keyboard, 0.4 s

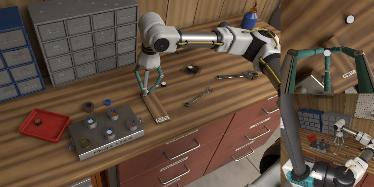R 51 685 675, -1 100 0, 75 0 -66, 19, tips 0 -17 199, 14 8 199, -14 8 199. Camera 725, 3 72 69, 100 -4 0

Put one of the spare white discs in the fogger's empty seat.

> a26 r41 s33 x15
